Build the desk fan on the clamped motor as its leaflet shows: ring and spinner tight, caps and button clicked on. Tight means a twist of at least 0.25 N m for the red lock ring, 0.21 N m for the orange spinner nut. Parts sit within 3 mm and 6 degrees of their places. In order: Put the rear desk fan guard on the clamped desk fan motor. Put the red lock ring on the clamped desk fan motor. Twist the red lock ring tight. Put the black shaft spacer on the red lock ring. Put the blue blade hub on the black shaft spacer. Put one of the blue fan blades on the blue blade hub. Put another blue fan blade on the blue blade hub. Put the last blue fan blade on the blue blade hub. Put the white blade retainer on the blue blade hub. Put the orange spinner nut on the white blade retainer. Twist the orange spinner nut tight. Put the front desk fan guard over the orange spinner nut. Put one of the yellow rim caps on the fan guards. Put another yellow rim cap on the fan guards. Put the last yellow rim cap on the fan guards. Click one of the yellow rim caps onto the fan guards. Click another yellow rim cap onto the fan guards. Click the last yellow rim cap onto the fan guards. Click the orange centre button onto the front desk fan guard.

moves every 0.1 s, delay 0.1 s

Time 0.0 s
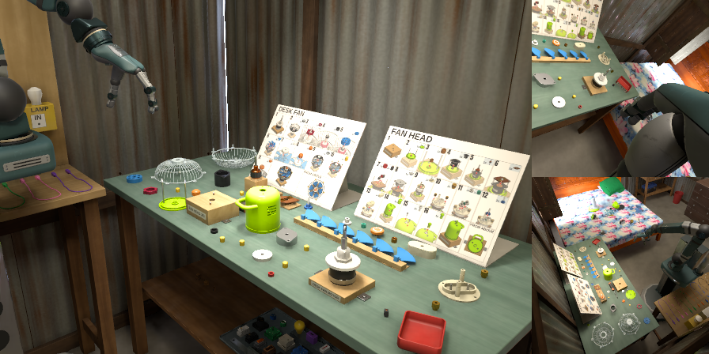C519 R423551520500600501593500463096t515488623i521606624m504606625e316470557

hold
B495500504
B482500515
B467499529
R497499497 B455498539
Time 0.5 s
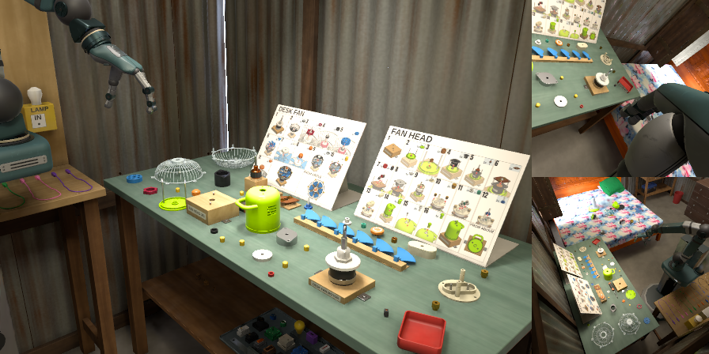C519 R419551520500600500595500468096t515488623i521606624m504606625e311470551

B450498542
B453498539
B463499532
B478499519
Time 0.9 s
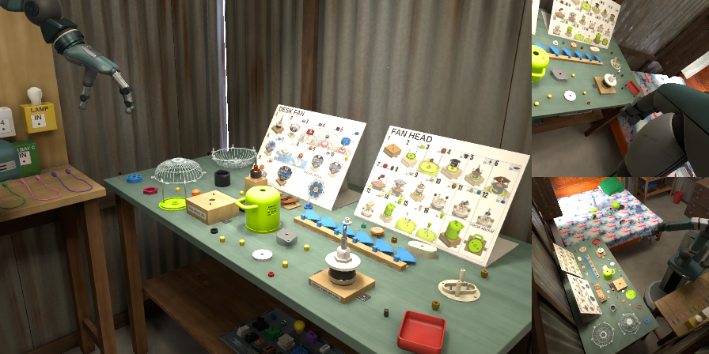C519 R407551515500600501598500479096t515488623i521606624m504606625e297470535

B493500502
B500500483
B501500464
R500500498 B500500450
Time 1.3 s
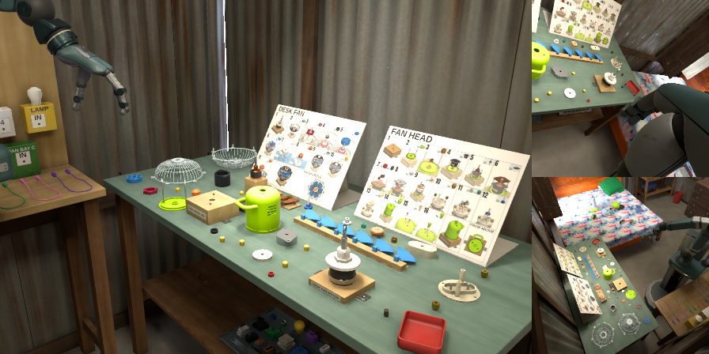C519 R407551510500600500597500475096t515488623i521606624m504606625e297470534

B500500442
R500500500 B500500442
B500500450
B500500465
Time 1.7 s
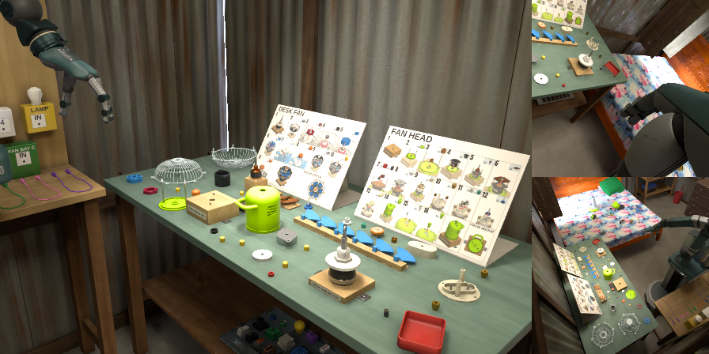C519 R404551493500600500591500459096t515488623i521606624m504606625e299470535

B500500484
R500500501
B500500500
B500500498
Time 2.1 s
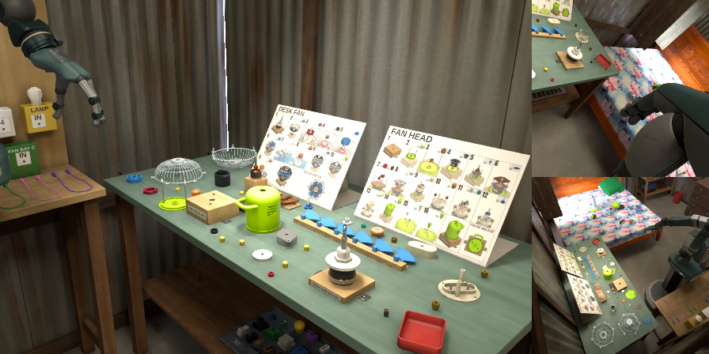C519 R403551490500600501590500456096t515488623i521606624m504606625e300470535

B500500495
B500500493
B500500491
B500500490
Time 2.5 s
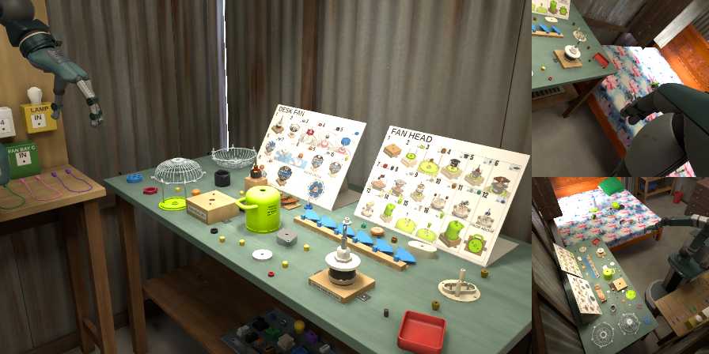C519 R402551488500600501589500455096t515488623i521606624m504606625e300470535

B500500489
B500500489
B500500487
B500500486
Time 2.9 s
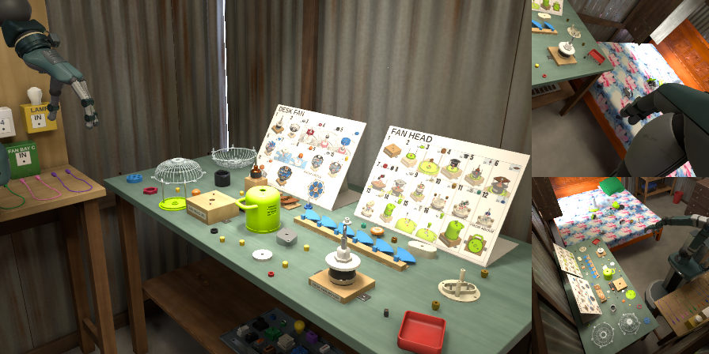C519 R401551485500600501587500452096t515488623i521606624m504606625e301470535

B500500485
B500500485
B500500484
B500500483
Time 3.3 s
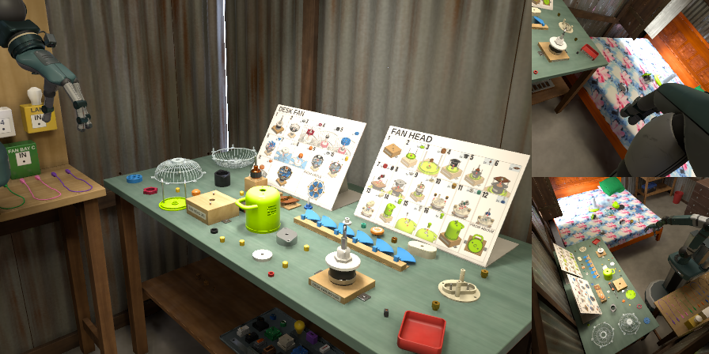C519 R400551480500600501585500447096t515488623i521606624m504606625e301470535

B500500483
B500500482
B500500482
B500500483
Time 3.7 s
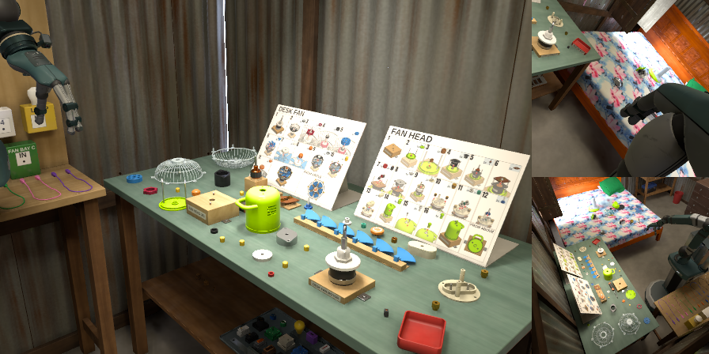C519 R398551475500600500582500443096t515488623i521606624m504606625e302470535

B500500483
B500500483
B500500483
B500500484
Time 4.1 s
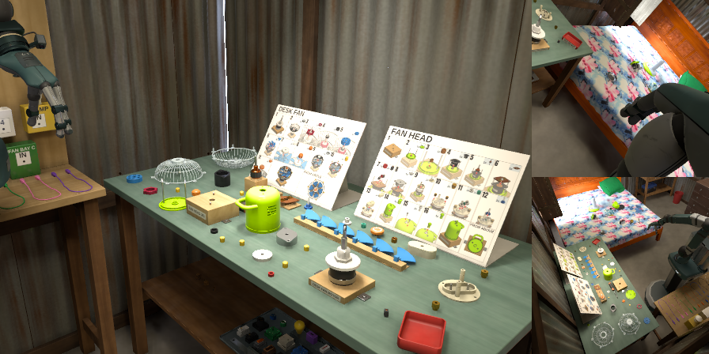C519 R395551470500600500579500439096t515488623i521606624m504606625e303470535

B500500484
B500500485
B500500486
B500500487
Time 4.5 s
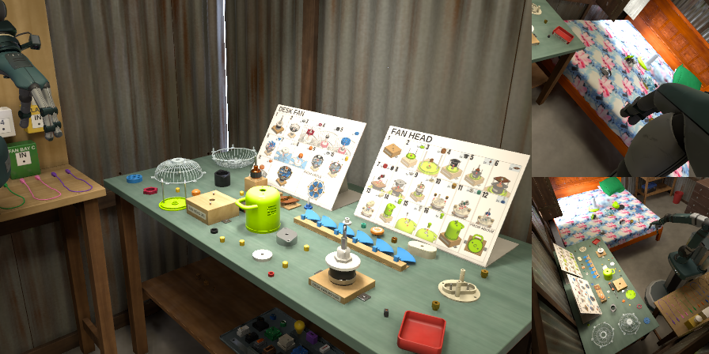C519 R393551466500600500576500435096t515488623i521606624m504606625e304470535

B500500488
B500500490
B500500491
B500500492
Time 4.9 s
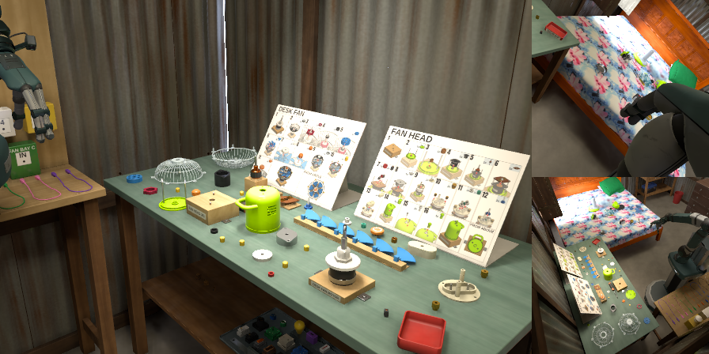C519 R391551463500600500574500433096t515488623i521606624m504606625e305470535

B500500493
B500500495
B500500497
B500500498
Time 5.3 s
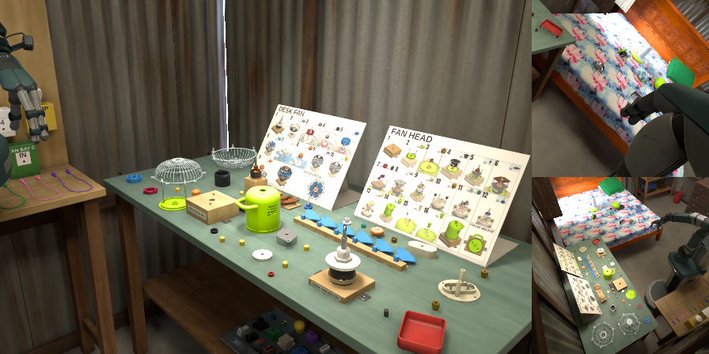C519 R390551462500600500573500432096t515488623i521606624m504606625e305470535

hold
hold
hold
hold
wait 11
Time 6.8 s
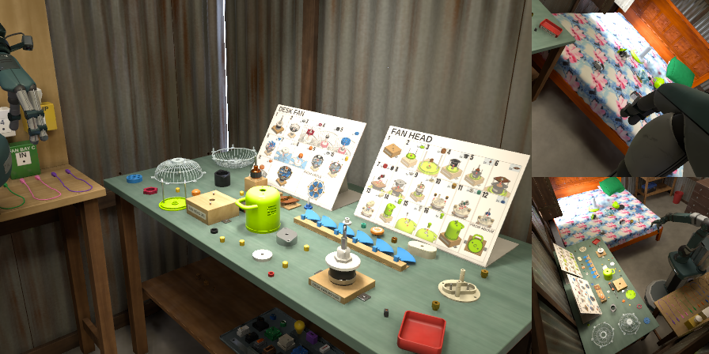C519 R390551462500600500573500431096t515488623i521606624m504606625e305470535

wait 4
B498500501
B495500503
B492500505
B491500506
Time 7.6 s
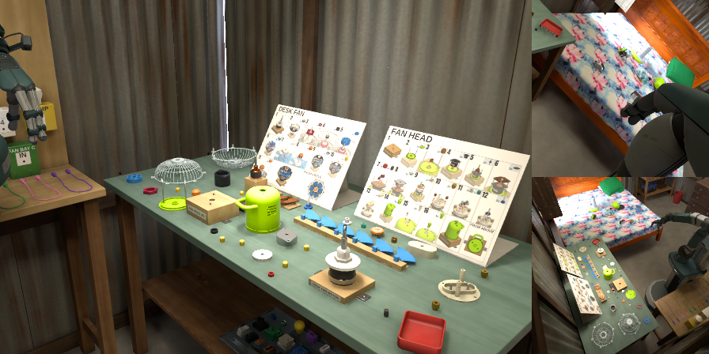C519 R389551461500600500573500432096t515488623i521606624m504606625e303470534

B492500505
B495500504
hold
hold
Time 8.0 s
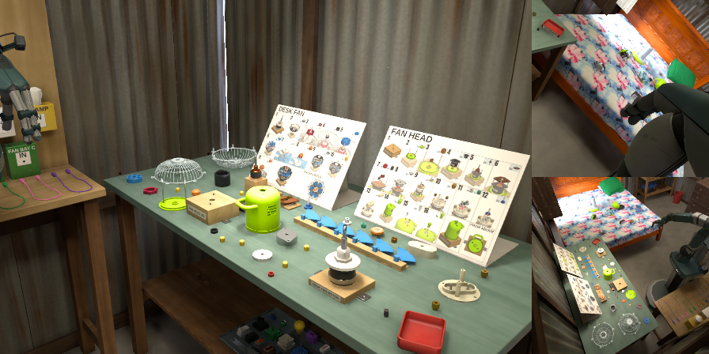C519 R387551461500600500574500433096t515488623i521606624m504606625e301470533

hold
hold
hold
hold
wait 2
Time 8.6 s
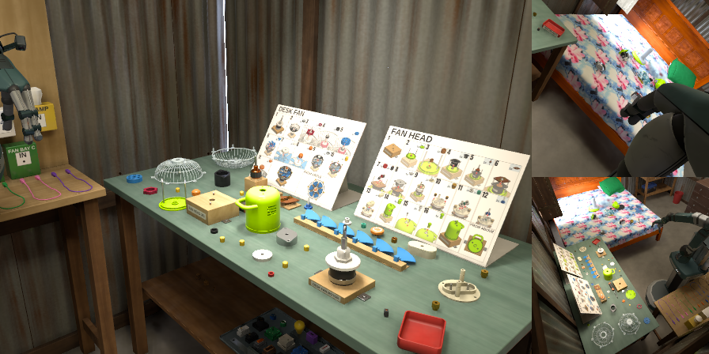C519 R387551461500600500574500433096t515488623i521606624m504606625e301470533

hold
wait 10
R498499495502503501500
R495498488504506502500
R489496474509514504500
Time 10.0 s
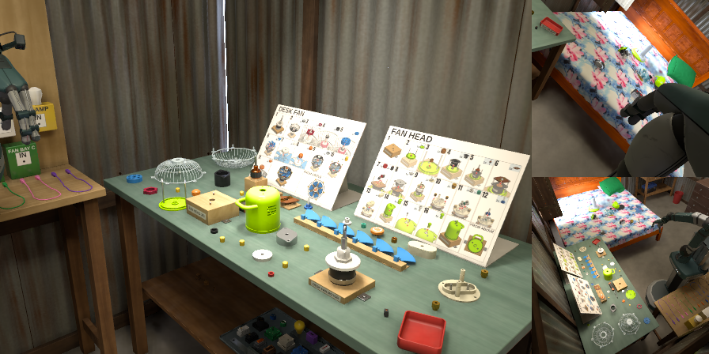C519 R386551459499600503571503430096t515488623i521606624m504606625e303470532

R483493460513521505500
R478491449516526506500
R474490443518529507500
R470490442519530507500
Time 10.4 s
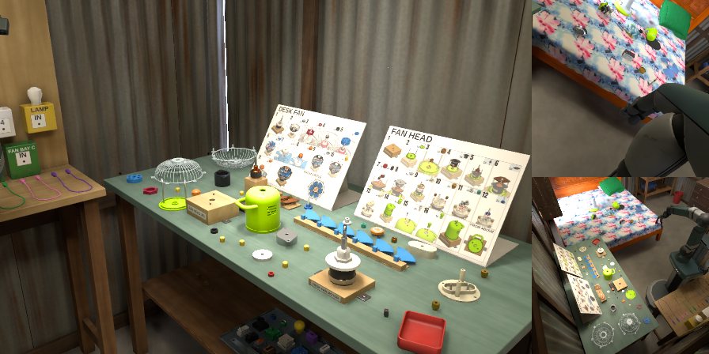C519 R378547441497596528540527412096t515488623i521606624m504606625e315468520

R466491443519529507500
R460491448519530507500
R455492453519531507500
R451492458519531507500
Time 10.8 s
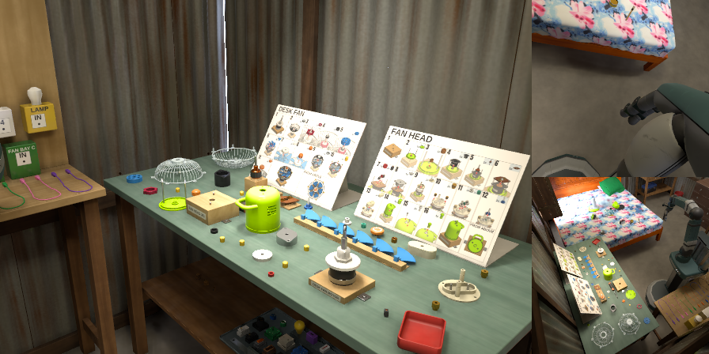C519 R363542420507584554496554416096t515488623i521606624m504606625e323473498

R449492461519531507500
R453493465518528506500
R460494471516524506500
R474496481511517504500
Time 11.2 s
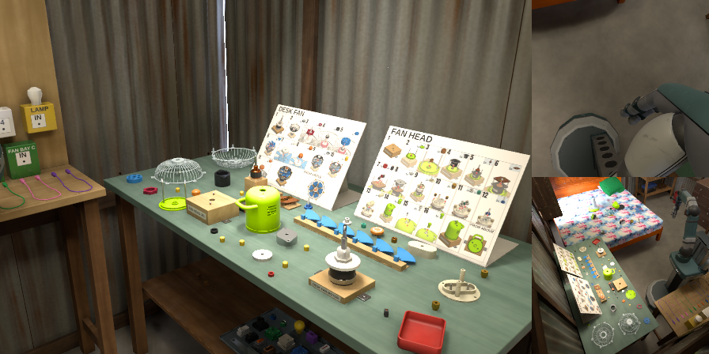C519 R343539405526569568459571443096t515488623i521606624m504606625e322483476

R487498490506509502500
R496499497503503501500
hold
R501500500500500500500
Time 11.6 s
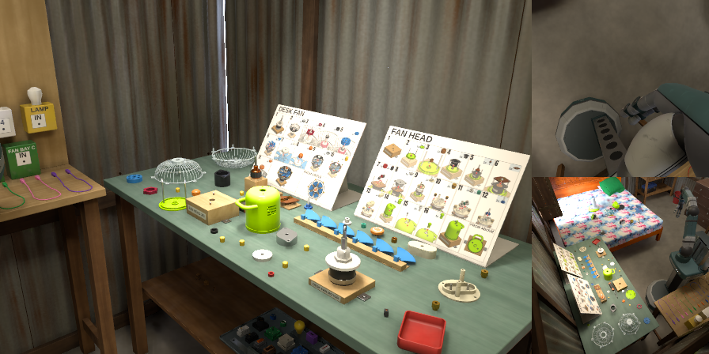C519 R339538402530565569453574451096t515488623i521606624m504606625e321486471

hold
B501500500
B510500500
B523500500
B532500500
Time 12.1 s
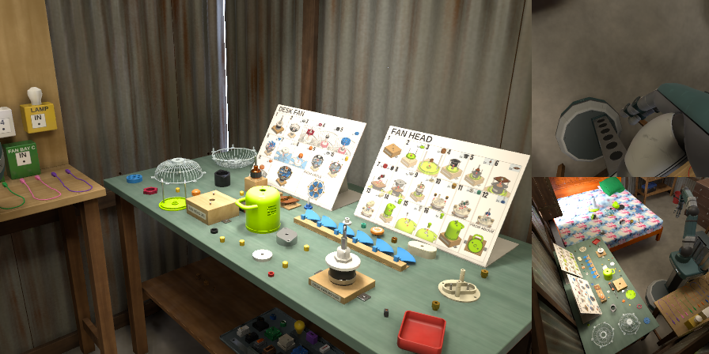C519 R341538403531565569454574451096t515488623i521606624m504606625e325486473

B529500500
B517500500
B506500496
B506500487
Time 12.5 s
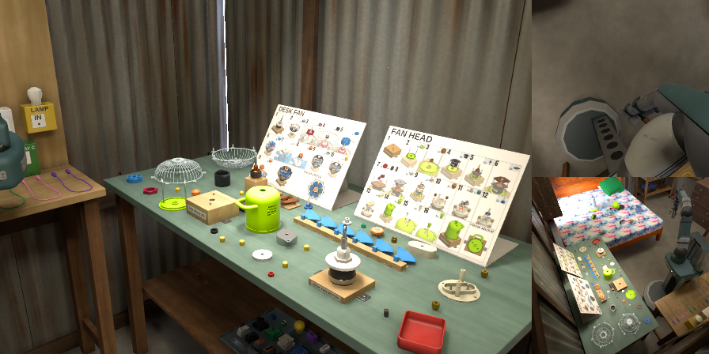C519 R351538408530566569453573451096t515488623i521606624m504606625e332486477

B512500474
B519499463
R501500501 B525499453
B529499445
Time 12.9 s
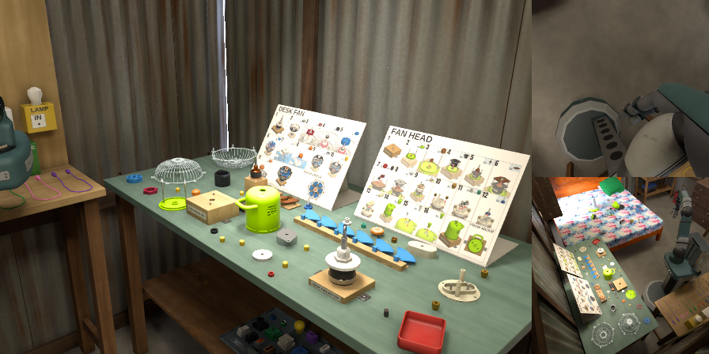C519 R346538408536566566449574455096t515488623i521606624m504606625e334486478

B533498437
R500500500 B536498429
B538497426
B540497423
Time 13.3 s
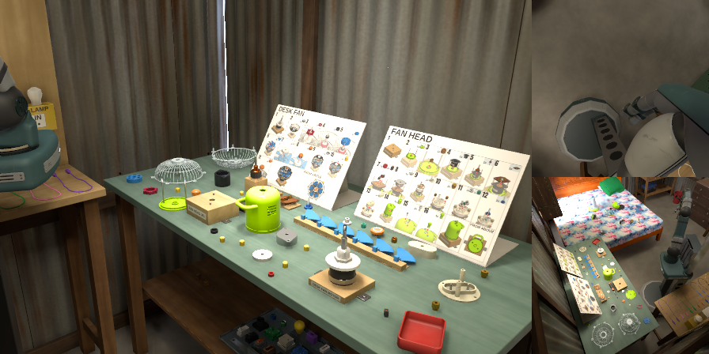C519 R337538408549566558441574466096t515488623i521606624m504606625e339486479

B541497423
B540497425
B538497427
B536497431
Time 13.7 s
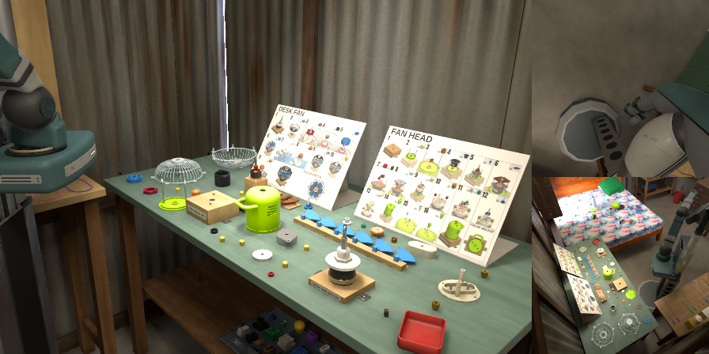C519 R326538411561566545435574481096t515488623i521606624m504606625e345486480

B534498436
B530498444
B525498452
B520499462
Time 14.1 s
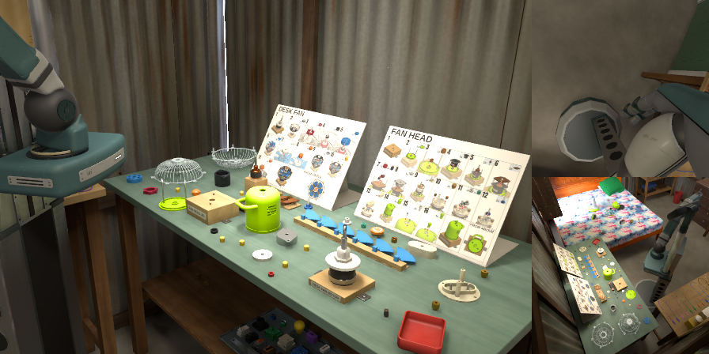C519 R318538416568566532433574493096t515488623i521606624m504606625e349486479

R500500499 B514499474
B509499484
R501500500 B504499495
B504499506
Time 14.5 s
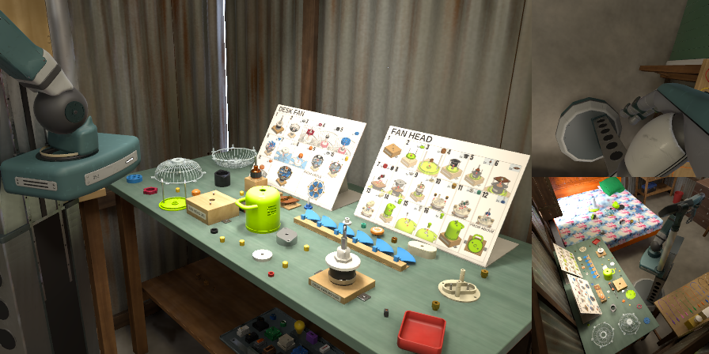C519 R316538417570566527432574498096t515488623i521606624m504606625e351486479

B508500517
B514500530
R503500498 B519500542
B524501552
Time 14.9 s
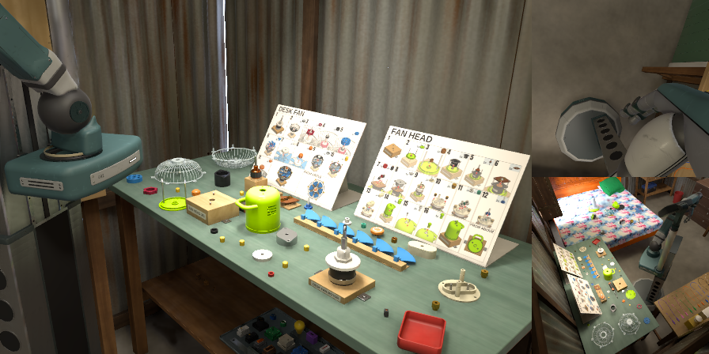C519 R327538413569565532433574494096t515488623i521606624m504606625e360486476

B529501562
R502499500 B533502569
B535502576
R502500500 B537503580
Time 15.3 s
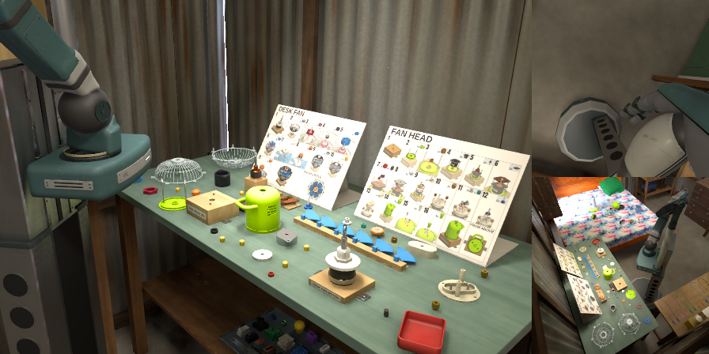C519 R361538404562565544435574482096t515488623i521606624m504606625e384486472

B538503581
B538503581
B538503580
B536503576
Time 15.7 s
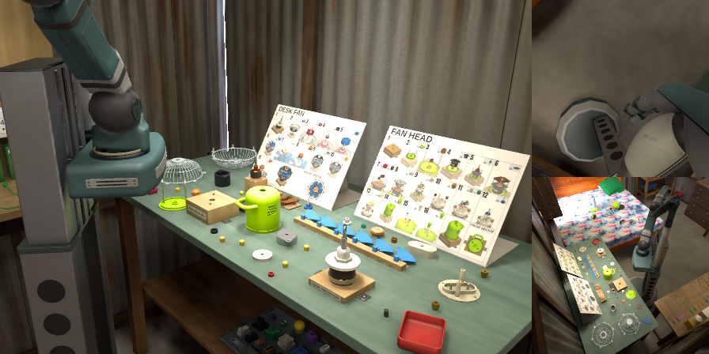C519 R401538402551566556440574469096t515488623i521606624m504606625e405486473

B534503571
B531503564
B527502555
B523502545
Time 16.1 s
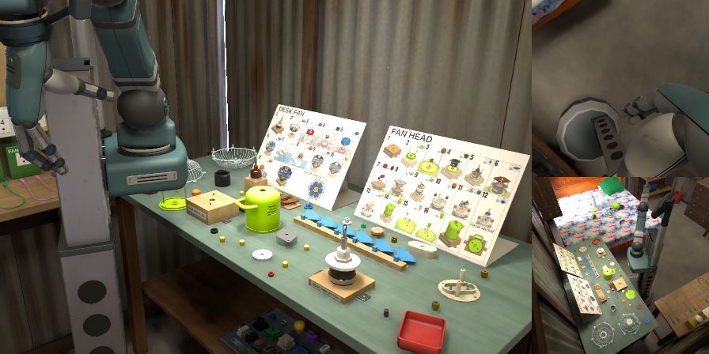C519 R446538410536566566449573455096t515488623i521606624m504606625e435486480

R497500500 B518501536
B513501525
B507501513
R497499499
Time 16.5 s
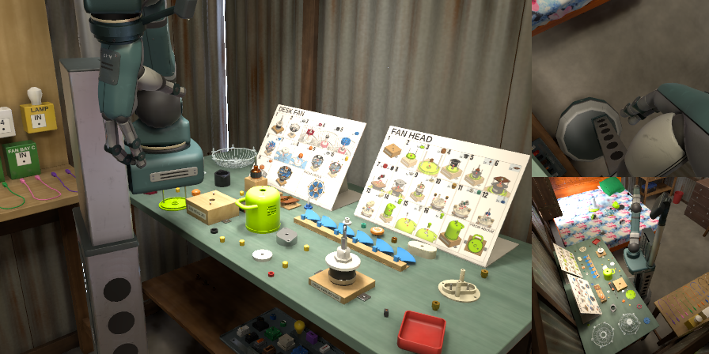C519 R463538416530566569454573450096t515488623i521606624m504606625e444486484

hold
hold
hold
hold
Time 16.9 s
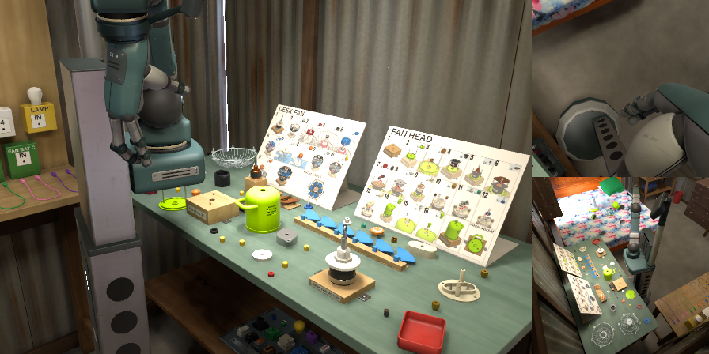C519 R463538416530566569454574450096t515488623i521606624m504606625e444486484

hold
R504497501500499500500t500504501i500496501m500495500 B500500500
R511493503499497500500t500511501i500488501m500488500
R525487508498493499500i500486501m500488500
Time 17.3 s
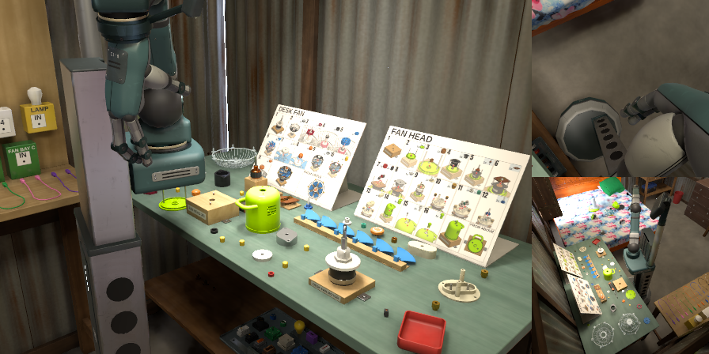C519 R464537416529566570454573450096t515490624i521603625m504603625e445486485

R538481513498488499500t500513500i500488500m500488500
R548481518497485499500t500505501i500499500m500499500
R554485522496484498500t500517501i500491501m500494500
R556489526496483498500t500505500i500498500m500498500
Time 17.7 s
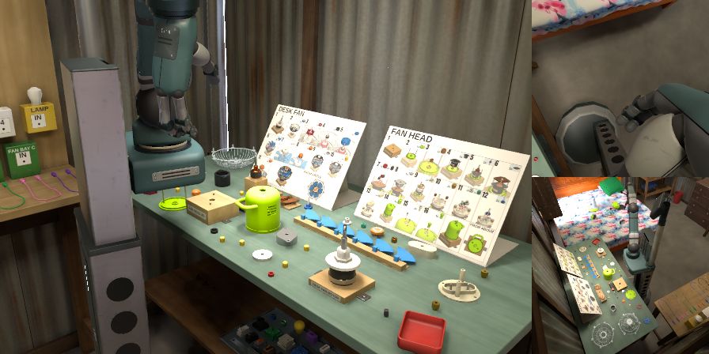C519 R482530423517568571466572439074t515503625i521591626m504592625e452484489

R555491529497482498500t501515499i500490500m500494500
R553493532497482498500t500495499i500502499m500499500
R551495534497482498500
R549496537497482497500
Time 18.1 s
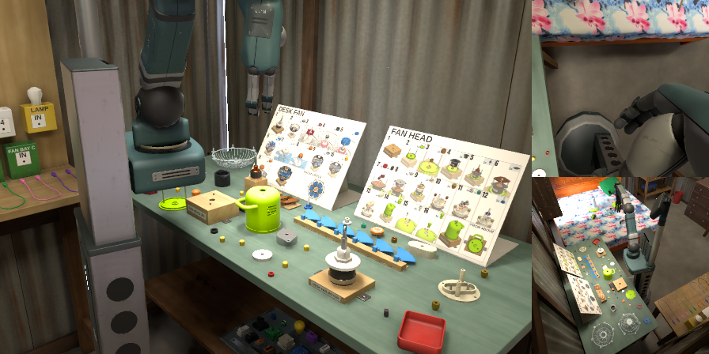C519 R506526436500571570487569429059t516512625i521585626m504588625e461482496

R548496540497482497500t500496500i500502500
R546497542497483497500
R545499544497483497500
R542499547498482497500
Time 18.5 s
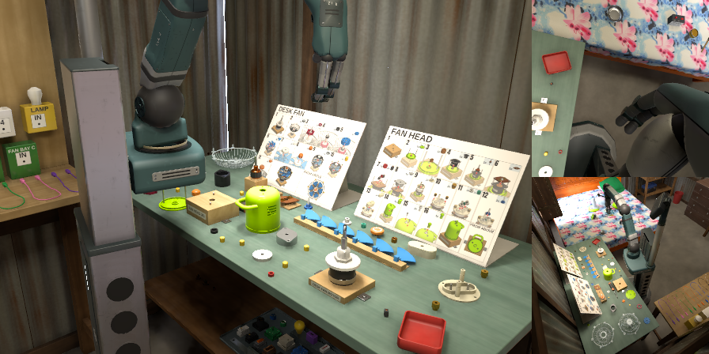C519 R527525454484575565510566426068t515506625i521588625m504588625e467481505

R539499548498482497500
R537500550498483496500
R535500553498483496500
R532501555498483496500
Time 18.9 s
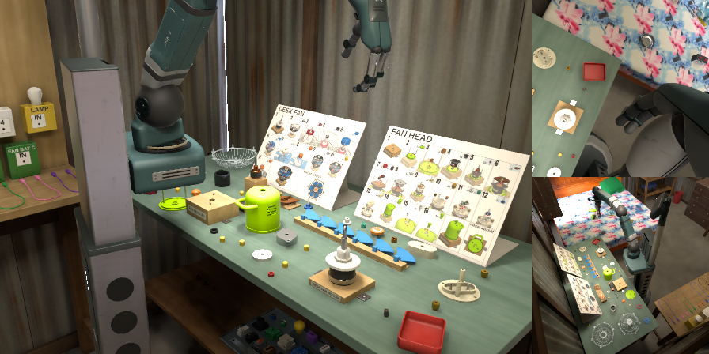C519 R544525475471578556533563429068t515505625i521588625m504588625e472480514

R530501556498482496500
R527502558498482496500
R525503559499483496500
R522503560499483496500
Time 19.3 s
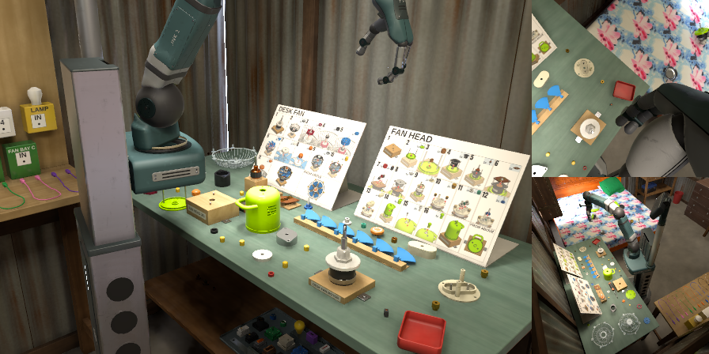C519 R556526500462581544554558440068t515505625i521588625m504588625e475479523

R519503561499483496500
R516504562499483496500
R514505563499483496500
R512505564499484496500
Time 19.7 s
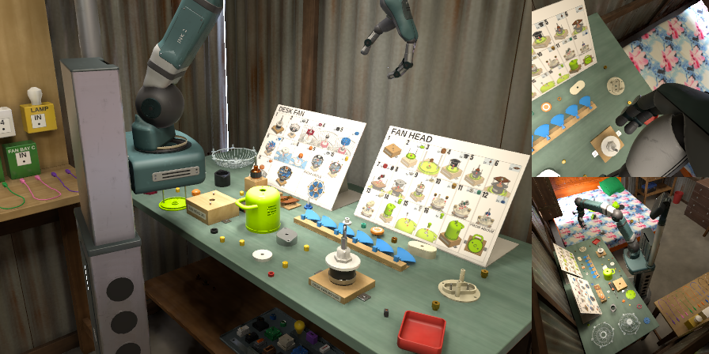C519 R564527526456584532572554456068t515505625i521588625m504588625e477479531

R510506564500484496500
R506507564500484496500
R502508565500483495500
R499508565500484495500
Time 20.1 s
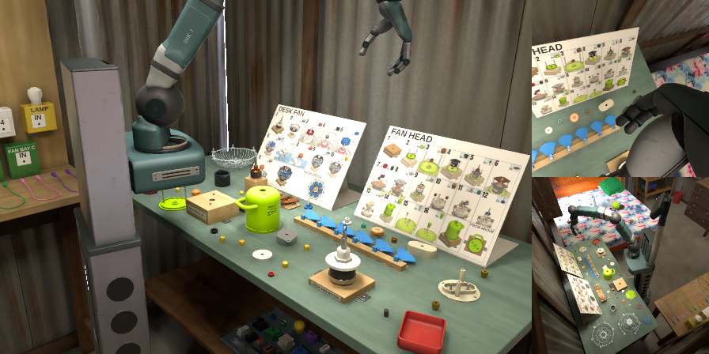C519 R568530553455587520583549475068t515505625i521588625m504588625e478480540

R497508565500484496500
R496509565500484496500
R495508560501486496500
R496505538501492497500
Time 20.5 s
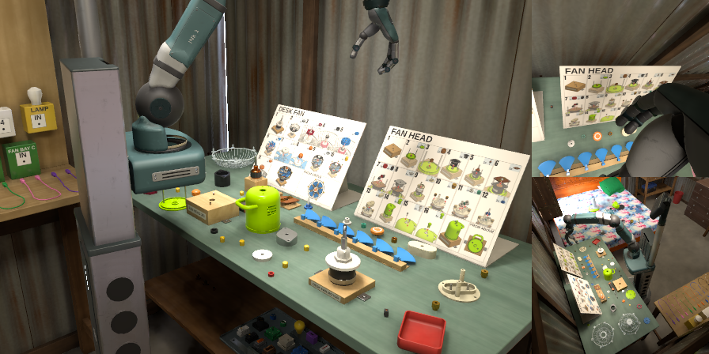C519 R567534580456590509590544497068t515505625i521588625m504588625e478481549

R498502514500497499500
hold
hold
R494505527501494498500
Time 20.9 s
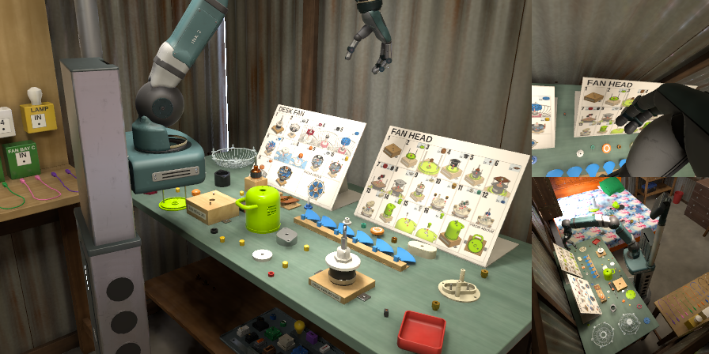C519 R566534586457590507590543502068t515505625i521588625m504588625e478481550

R487509552501487496500
R482512562501484496500
R481512560501485496500
R480513559501485496500
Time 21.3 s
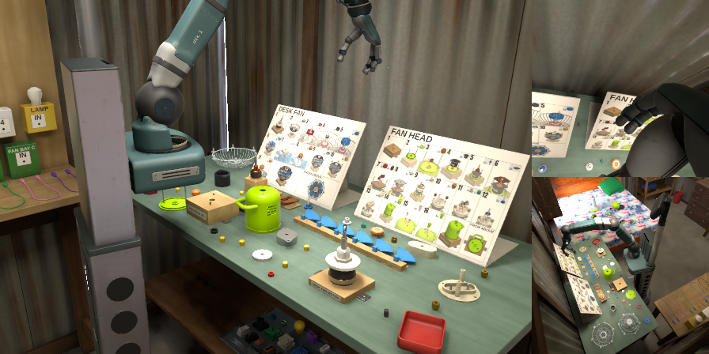C519 R561538607461592500590538519068t515505625i521588625m504588625e476482558

R478513560502485496500
R475514560502486496500
R473515558502486496500
R470516555502486496500
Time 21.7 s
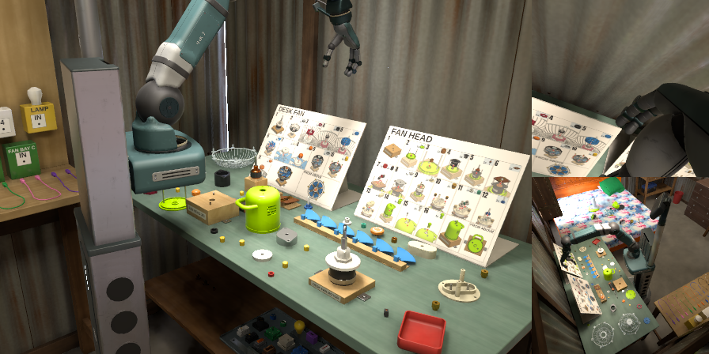C519 R552544631467594494586533539068t515505625i521588625m504588625e475485567

R467517553502486496500
R464517552502486496500
R463518551503487496500
R463519550503487497500
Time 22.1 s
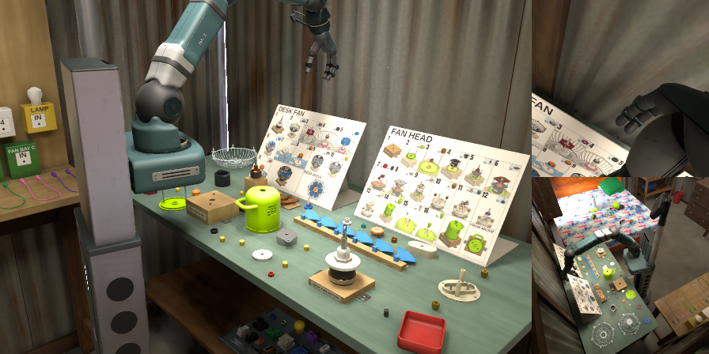C519 R538552654474596490577526558068t515505625i521588625m504588625e471487575

R462519549502487497500
R460521547503487497500
R458523543503487496500
R456525540503487497500
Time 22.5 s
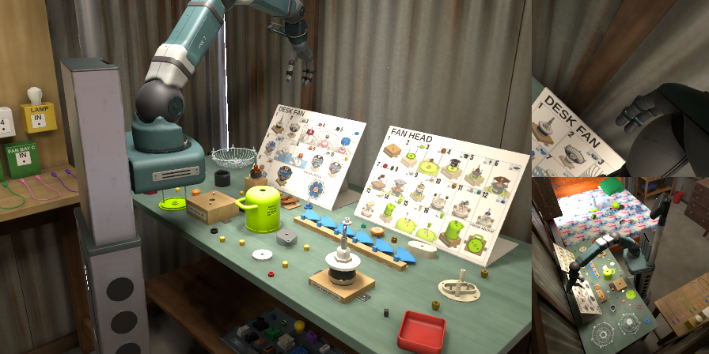C519 R522561675481598489565521573068t515505625i521588625m504588625e467491585

R455526539504488497500
R455527538504488497500
R455528535503488497500
R455530533504489497500
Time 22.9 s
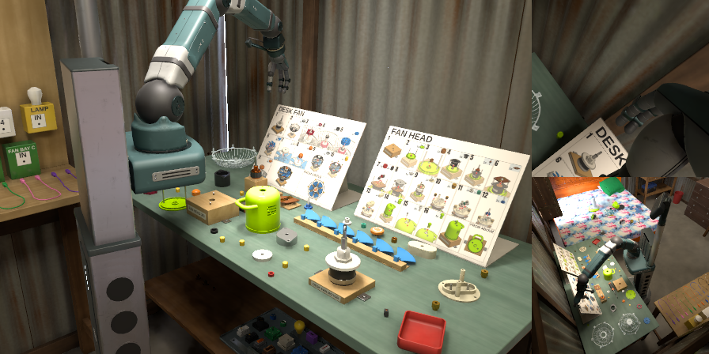C519 R504572691488599490550515585068t515505625i521588625m504588625e461496593

R455534530504489497500
R456537527504489497500
R457540525504490497500
R460543521504491497500
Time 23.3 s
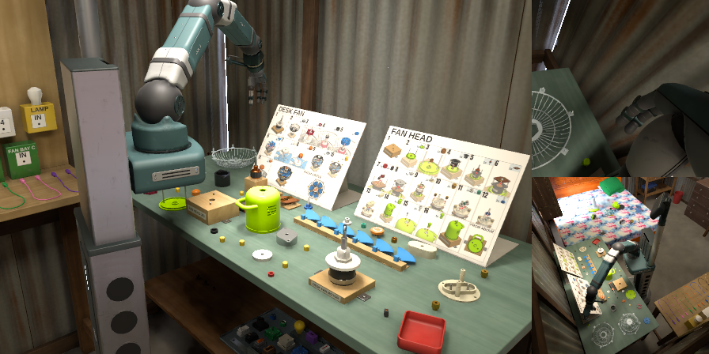C519 R485587704494600494536508593068t515505625i521588625m504588625e456503602

R465546518503491498500
R472548514503493498500
R478547510504494498500
R485540506504496498500
